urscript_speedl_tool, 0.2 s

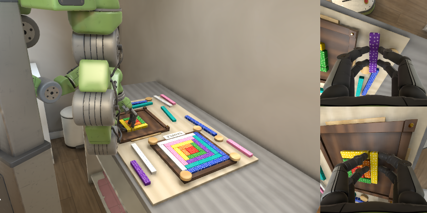R -129 548 951, 22 97 12, -83 25 -50, 23, tips 18 -20 146, 18 19 146, -18 19 146, -18 -19 146. L -271 529 1132, 0 100 0, -73 0 68, 16, tips 18 16 146, 18 -16 146, -18 -17 146, -18 16 146. Base. Camera 594, 2 42 91, 100 -5 0

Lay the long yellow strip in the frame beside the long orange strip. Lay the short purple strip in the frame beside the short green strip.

speedl(in_tool([0.004, -0.024, -0.080, -0.04, -0.02, 0.00]), a=5) # right
rq_move(190) # right
set_thumb([0.000, -0.009, 0.000]) # right
set_index([0.000, 0.011, 0.000]) # right
set_middle([0.000, 0.010, 0.000]) # right
set_ring([0.000, -0.012, 0.000]) # right
speedl(in_tool([-0.036, -0.120, -0.015, 0.21, 0.05, 0.22]), a=5) # left
rq_move(252) # left
set_thumb([0.000, 0.000, 0.000]) # left
set_index([0.000, 0.000, 0.000]) # left
set_middle([0.000, 0.000, 0.000]) # left
set_ring([0.000, 0.000, 0.000]) # left
set_base([0.000, 0.000, 0.00])
